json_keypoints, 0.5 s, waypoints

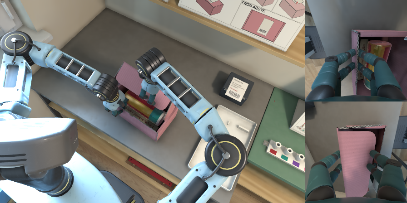R 471 -4 232, 21 0 -98, -98 2 -21, 61, tips 19 -38 131, 19 39 132, -19 34 132, -19 -40 132. L 392 120 91, 18 0 -98, 98 -2 19, 0, tips 19 6 130, 19 -7 130, -19 -7 130, -19 5 130. Base. Camera 89 -206 940, 42 23 -88, 56 -83 5
{"right": {"points": [446.1, -4.1, 349.5, 510.6, -4.6, 240.5, 431.3, -3.3, 223.7], "thumb": [18.8, -38.3, 131.3], "index": [18.6, 39.0, 132.1], "middle": [-18.6, 34.5, 131.6], "ring": [-18.6, -39.9, 131.8]}, "left": {"points": [369.7, 120.6, 208.6, 401.7, 120.0, 92.5, 382.0, 120.4, 88.8], "thumb": [19.0, 5.7, 129.9], "index": [18.6, -7.1, 130.1], "middle": [-18.6, -7.4, 130.2], "ring": [-18.6, 5.4, 129.9]}, "base": [0.0, 0.0, 0.000]}

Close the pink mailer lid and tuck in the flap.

{"right": {"points": [440.7, -3.4, 344.7, 475.0, -3.7, 229.2, 455.4, -3.4, 225.1], "thumb": [18.8, -7.8, 123.9], "index": [18.6, -0.5, 121.3], "middle": [-18.6, -0.5, 121.1], "ring": [-18.6, 2.7, 118.5]}, "left": {"points": [369.4, 120.3, 210.2, 402.0, 119.7, 94.3, 382.3, 120.1, 90.5], "thumb": [19.0, -15.9, 116.4], "index": [18.6, 24.9, 108.1], "middle": [-18.6, 25.4, 107.1], "ring": [-18.6, -24.9, 107.4]}, "base": [-0.1, -0.1, 0.000]}
